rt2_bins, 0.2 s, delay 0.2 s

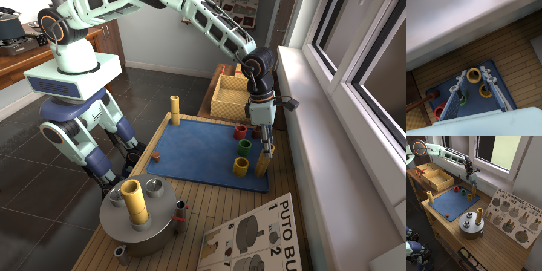R 773 -138 136, 34 -6 -94, -16 -99 0, 35. Base. Camera 634 -643 586, -12 75 -66, 98 20 6

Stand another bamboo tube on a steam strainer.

0 128 128 137 128 128 128 255 128 128 128
